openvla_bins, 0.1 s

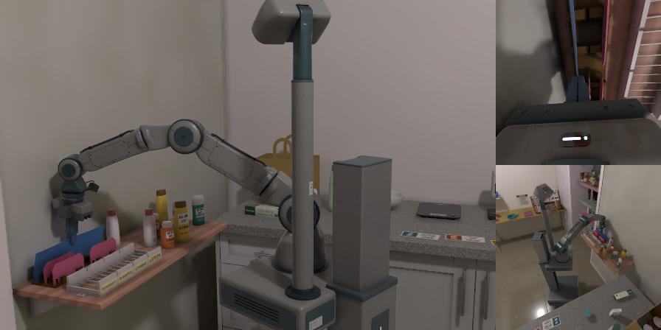R -533 223 1572, -10 97 24, 92 18 -35, 0. Base. Camera 1501, -2 -98 -17

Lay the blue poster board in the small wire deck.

128 128 128 128 128 128 0 128 128 128
